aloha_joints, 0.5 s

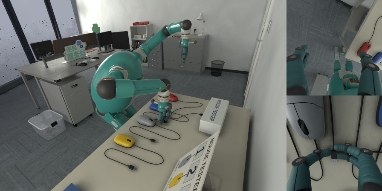R joints 111 105 -85 131 96 -78 -22, 389 -343 6, -2 -4 -100, 31 95 -5, 9, tips 0 -15 129, 12 7 130, -12 13 130. L joints 151 71 -90 98 -59 99 -30, 479 165 237, 0 0 -100, 0 -100 0, 126, tips 0 75 145, 12 -74 147, -12 -74 147. Torso joints 336. Base. Camera 506 -1055 589, -26 83 -48, 96 26 -8
[2.631, 1.232, -1.566, 1.717, -1.025, 1.727, -0.517, 1.00, 0.000, 0.075, 0.145, 0.012, -0.074, 0.147, -0.012, -0.074, 0.147, 1.934, 1.833, -1.487, 2.280, 1.679, -1.369, -0.382, 0.07, 0.000, -0.015, 0.129, 0.012, 0.007, 0.130, -0.012, 0.013, 0.130, 0.336, 0.000, 0.000, 0.000]

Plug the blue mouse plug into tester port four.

[2.632, 1.231, -1.565, 1.713, -1.025, 1.729, -0.519, 1.00, 0.000, 0.075, 0.145, 0.012, -0.074, 0.147, -0.012, -0.074, 0.147, 2.128, 1.751, -1.497, 2.116, 1.807, -1.507, -0.444, 0.00, 0.000, -0.008, 0.126, 0.012, 0.001, 0.128, -0.012, 0.008, 0.128, 0.335, 0.000, 0.000, 0.000]
